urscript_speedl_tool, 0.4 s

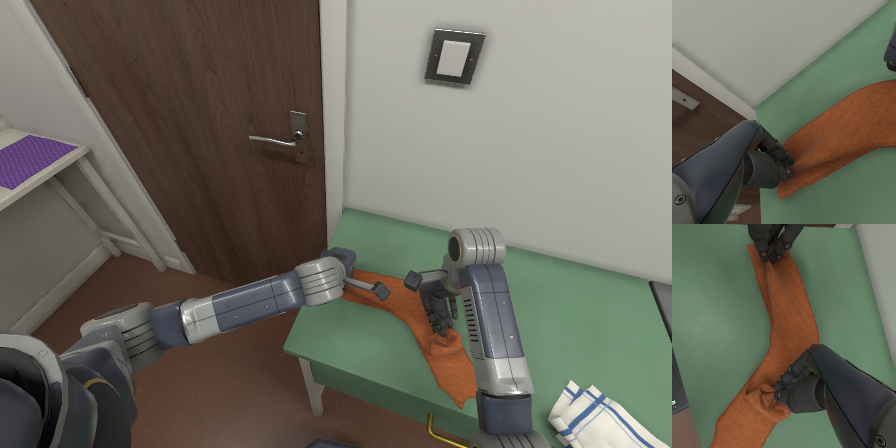R 214 624 268, 18 82 -54, -27 57 77, 0, tips 14 39 125, 20 49 125, 5 50 126, -12 47 121, -28 49 109. L 21 632 383, 2 100 7, -27 7 -96, 0, tips 13 -37 126, 19 -50 125, 5 -50 126, -12 -47 122, -28 -49 109. Base. Camera 1455, 0 75 67, 100 0 0

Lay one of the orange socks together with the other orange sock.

speedl(in_tool([0.000, 0.007, -0.019, -0.05, 0.00, 0.00]), a=5) # right
rq_move(93) # right
set_thumb([-0.006, -0.150, 0.025]) # right
set_index([0.005, 0.126, 0.016]) # right
set_middle([-0.002, 0.100, 0.008]) # right
set_ring([-0.001, 0.086, 0.003]) # right
set_little([0.000, 0.098, 0.001]) # right
speedl(in_tool([-0.001, -0.002, 0.001, 0.00, 0.00, 0.00]), a=5) # left
rq_move(164) # left
set_thumb([-0.007, 0.119, 0.028]) # left
set_index([0.004, -0.094, 0.018]) # left
set_middle([-0.002, -0.077, 0.010]) # left
set_ring([0.000, -0.066, 0.002]) # left
set_little([0.001, -0.059, 0.000]) # left
set_base([0.000, 0.000, 0.000])
